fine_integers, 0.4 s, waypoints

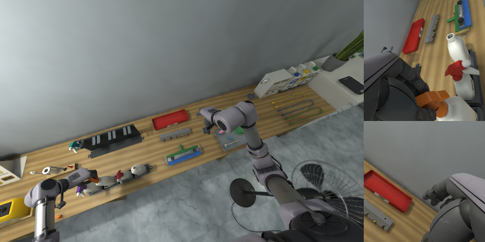R 461 -235 475, 0 0 -100, 100 0 0, 96, tips 15 -12 123, 26 105 124, 5 106 125, -16 106 122, -40 102 103. L 449 455 244, 0 2 -100, -52 86 1, 10, tips 15 -33 124, 22 -59 125, 5 -57 124, -12 -42 56, -28 -39 52. Base. Camera 221 -23 1040, 45 -17 -88, -35 -94 0
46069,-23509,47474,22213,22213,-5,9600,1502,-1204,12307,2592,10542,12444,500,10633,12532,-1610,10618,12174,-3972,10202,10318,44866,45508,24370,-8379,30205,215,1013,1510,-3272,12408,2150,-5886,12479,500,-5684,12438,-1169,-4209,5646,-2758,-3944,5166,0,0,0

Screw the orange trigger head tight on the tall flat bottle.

46074,-23549,47501,22217,22224,-5,9600,1499,-1201,12307,2592,10540,12445,500,10631,12533,-1610,10615,12175,-3972,10200,10320,44814,45047,24458,-1450,31413,-10,0,2007,-6950,10601,1952,-3910,11586,500,-4032,11511,-1160,-4245,5575,-2734,-3946,5158,8,-9,0
